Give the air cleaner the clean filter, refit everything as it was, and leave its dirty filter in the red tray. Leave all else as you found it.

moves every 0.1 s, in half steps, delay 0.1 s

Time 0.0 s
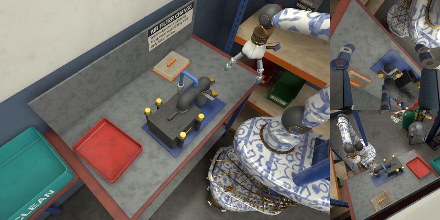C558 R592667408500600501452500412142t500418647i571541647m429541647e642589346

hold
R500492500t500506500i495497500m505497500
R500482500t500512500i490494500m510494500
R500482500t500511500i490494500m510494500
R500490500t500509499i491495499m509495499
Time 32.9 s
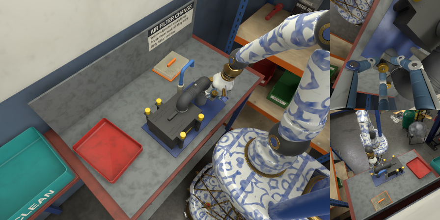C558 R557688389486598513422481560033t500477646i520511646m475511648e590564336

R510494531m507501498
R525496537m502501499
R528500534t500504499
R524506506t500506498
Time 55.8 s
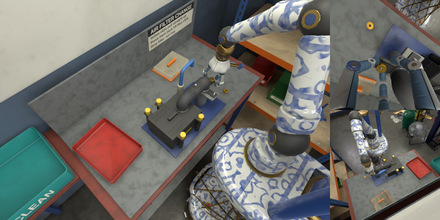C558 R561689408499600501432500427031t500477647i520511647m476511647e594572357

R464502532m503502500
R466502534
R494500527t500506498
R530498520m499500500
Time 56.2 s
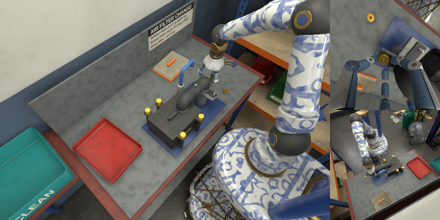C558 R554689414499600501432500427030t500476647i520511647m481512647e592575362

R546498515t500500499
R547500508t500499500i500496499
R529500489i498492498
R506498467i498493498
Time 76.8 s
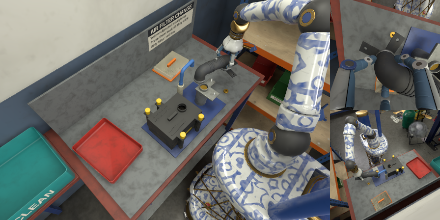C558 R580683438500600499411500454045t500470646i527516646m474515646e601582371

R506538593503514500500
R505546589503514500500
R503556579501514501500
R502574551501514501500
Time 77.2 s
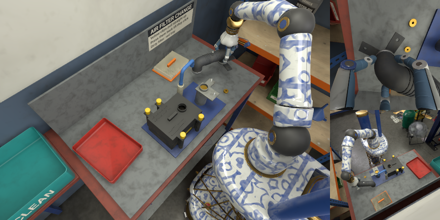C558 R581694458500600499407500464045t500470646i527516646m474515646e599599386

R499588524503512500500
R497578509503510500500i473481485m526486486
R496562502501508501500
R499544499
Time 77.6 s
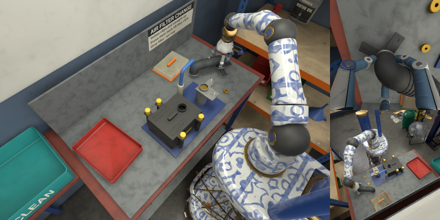C558 R581711461500600499404500471045t500470646i527516647m474516646e598610391

R499528499501502501500
R499514499
hold
hold
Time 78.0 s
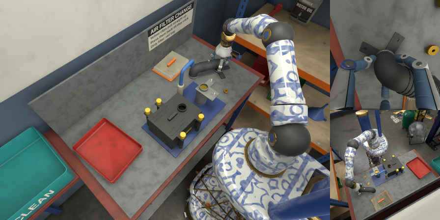C558 R581714461500600500404500472045t500469646i528515646m475515645e598612392

R500502500
Rt500517494i479487490m519489491
Rt500506499i492495498m507496498
Rt500499500i501500500m499500500
Rt500499500i501500500m499500500
Rt500498500i501501500m499501500
Rt500498500i501501500m498501500
Rt500495500i504503500m495503500
Rt500489500i509506500m489505501
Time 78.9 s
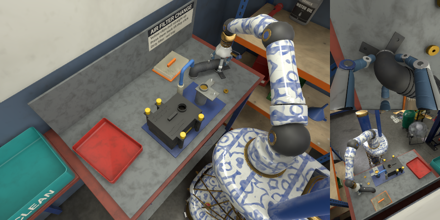C558 R581715461500600500404500472051t500466647i531517647m472517646e598612392

Rt500491500i507505500
hold
hold
hold
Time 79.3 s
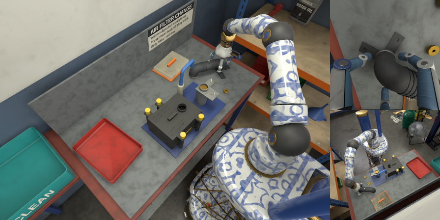C558 R581715461500600500404500472071t500457647i538522647m463521647e598612392

R500496500
R500478500
R500458500
R499450499
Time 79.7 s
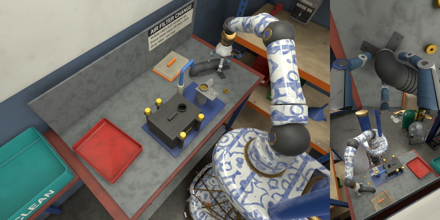C558 R581710461500600500404500472071t500456647i538522647m462522647e598609391

R500446500t500503500i497499500m503499500
R500442497t500508500i492496500m508496500
R497434492t500512500i489494500m511494500
R488428469t500512500i489494500m511494500
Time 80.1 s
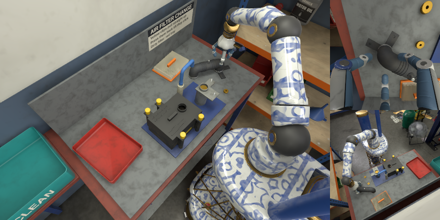C558 R581697460500600501404500472058t500463647i532519647m468519647e598602387

R477428446t500512500i490494500m510494500
R469442422t500506499i493495498m508495498
R461462407t500501500i498499500m502499500
R460478400499500501500t500503499i496497498m504497498
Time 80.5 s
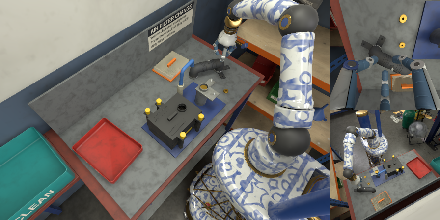C558 R575685444500600501404500472036t500473646i523513646m478513646e597586375

R458486398t500511496i487493494m513492494
R458488398t500502499i498499499m502499499
R457490397t500507497i490495496m510494496
R457490397t500495503i506504504m493504504
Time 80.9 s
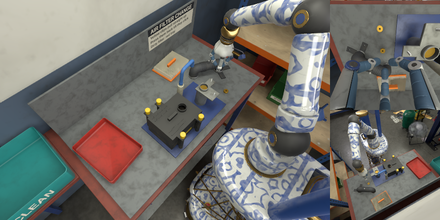C558 R566682422500600501404500472023t500479644i516509643m484509643e594574360

R457490397
R455490395
R457492397499500501500
R457490397
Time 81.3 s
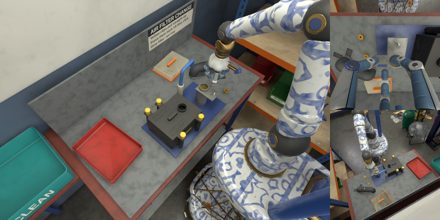C558 R557680399500600501404500472033t500475647i521512647m479512647e591566345

R457490397i501500500
R457490397
R455492395
R455494398
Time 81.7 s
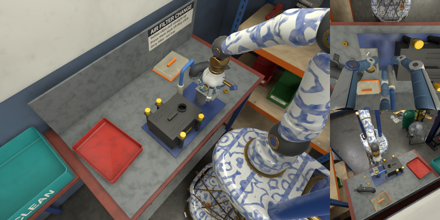C558 R548678376500600502404500472033t500475647i521512647m478512647e590562330

R460498405
R469504428
R480510454
R488510478499500501500
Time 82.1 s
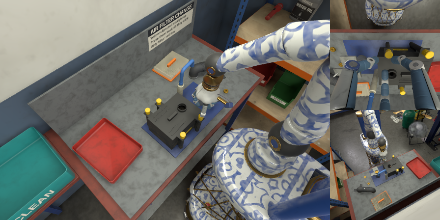C558 R542679360500600501404500472033t500475647i522512647m478512647e590561324

R494504492
hold
hold
hold
R503512500
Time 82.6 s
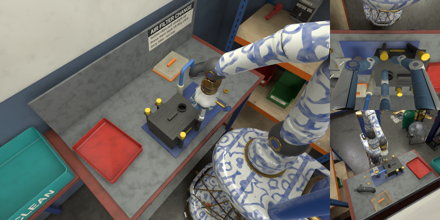C558 R541679359499600501404499472033t500475647i522512647m478512647e590561324

R506526500
R506534500
R503534500
R500532500
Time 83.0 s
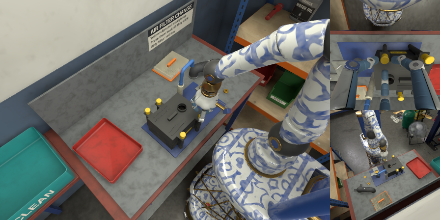C558 R542685359499600501404499472033t500475647i522512647m478512647e587562329

R500526500
R501514499
hold
R500500500
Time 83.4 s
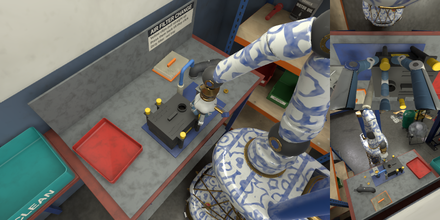C558 R542689359499600501404499472033t500475647i522512647m478512647e586563332

Rt500503500i498499500m503498500
Rt500506500i496497500m505497500
hold
Rt500506500i495497500m505497500
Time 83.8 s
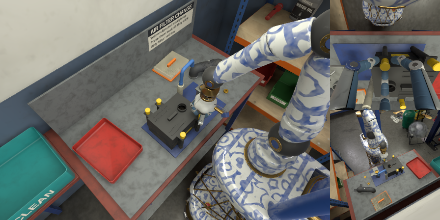C558 R542689359499600501404499472027t500479647i519511647m481511647e586563332

Rt500506500i495498500m505497500
Rt500506500i495498500m505497500
Rt500501500i495497500m505497500
Rt500502499i499499499m502499499
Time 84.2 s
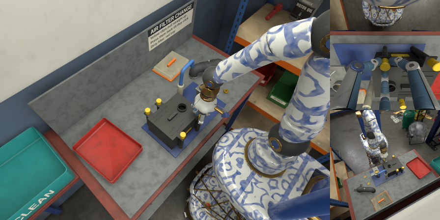C558 R542689359499600501404499472017t500484648i515509647m486508648e586563332

Rt500508496i493496496m508495495
Rt500514494i487492492m515492491
R500498500t500517491i482490489m519489488
R500488500t500516492
R499476499
R499468499499500501500t500514493
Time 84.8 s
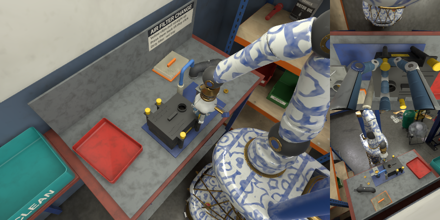C558 R542688359499600501404499472014t500486647i513508646m487507647e587563330

R500474497
R500486500
hold
hold
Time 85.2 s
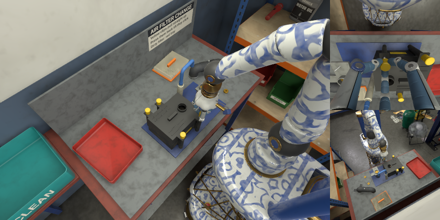C558 R542684359498600500404499472014t500486647i513508646m487507647e588562327

hold
hold
R487490488
R472482471
R454484452
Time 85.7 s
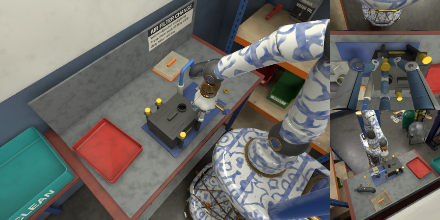C558 R539682356499600500404499472014t500486647i513508646m487507647e588562325

R440490438
R432494432
R431496427500500500500
R431498427e466510525
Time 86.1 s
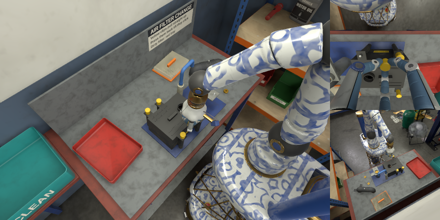C558 R525680341499600501404499472014t500486647i513508646m487507647e584562326

R431500430e459512527
R431508430
R434520430500500500500
R440540438
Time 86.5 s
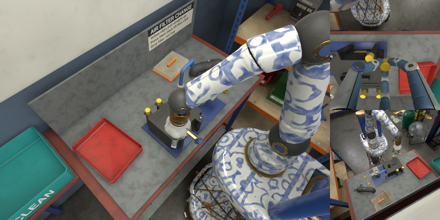C558 R510682325500600501404500472014t500486647i513508646m487507647e572566332

R447562448
R463580466
R479592481
R493598493500500503500
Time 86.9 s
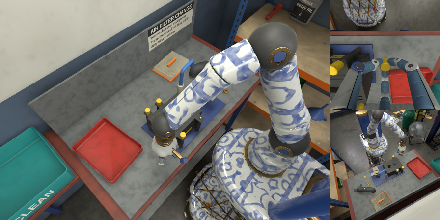C558 R502698317500600500404500473014t500486647i513508646m487507647e554576335

R500596500
R501578501501500501500
R503560503
R503542503
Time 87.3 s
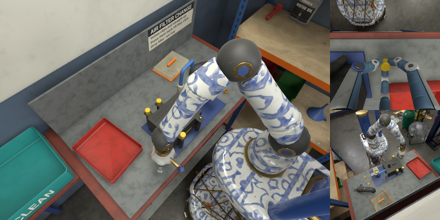C558 R501716316499600500404499473014t500486647i513508646m487507647e542585334

R501530501
hold
R501506501
hold
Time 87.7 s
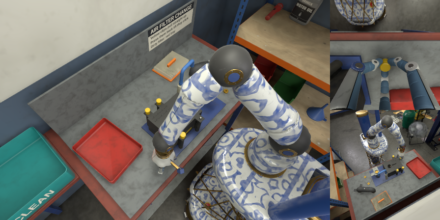C558 R502719316499600500404499473013t500486647i513508646m487507646e540586333

hold
R500504500
R500502500t500511495i487493493m514493493
Rt500504498i495498498m505497498
Rt500499500i501500500m500501500
Rt500499500i501501500m499500500
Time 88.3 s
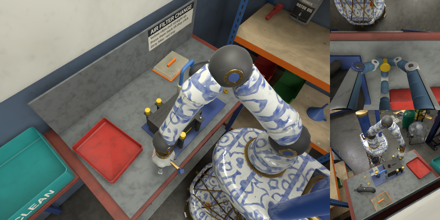C558 R502719316499600500404499473015t500485647i514508646m486507647e540586333

Rt500498500i502501500m499501500
Rt500498500i502501500m498501500
Rt500494500i505503500m495503500
Rt500492500i507504501m494504500
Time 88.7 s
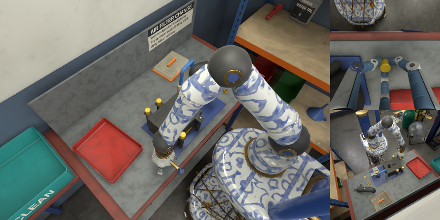C558 R502720316499600500404499473020t500482647i516509646m484508647e540587333

Ri505503501
hold
hold
hold
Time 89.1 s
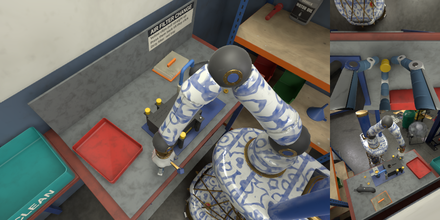C558 R502720316499600500404499473033t500475647i521512647m479512647e540587333

R500496500
R500482500
R500464500
R501448501
R501436501
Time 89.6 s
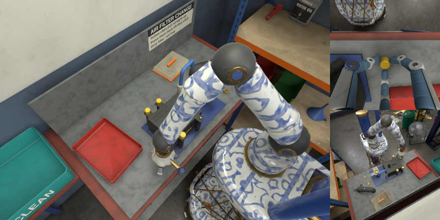C558 R502714316499600500404499473033t500475647i521512647m479512647e544582334

R506422505
R512410511
R519408521499500499500
R529414530
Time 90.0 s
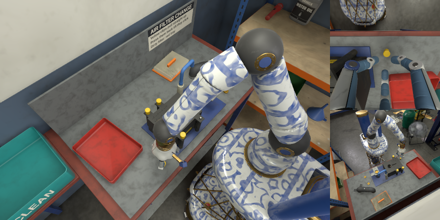C558 R503696318498600501404499472033t500475647i521512647m479512647e559572334

R543430545
R552442556499500499500
R554456559
R553466558
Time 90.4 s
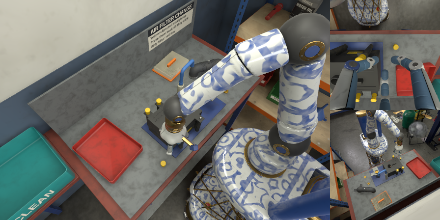C558 R513682329499600500404499472033t500475647i521512647m479512647e576565330

R541484544
R528498529
R513502515
hold
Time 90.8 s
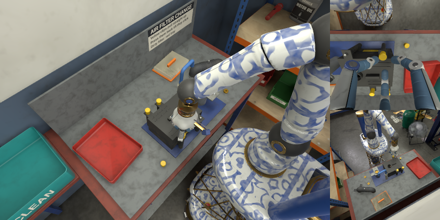C558 R521679337499600500404499472033t500475647i521512647m479512647e582563328

R501500501
hold
hold
hold
R501520499
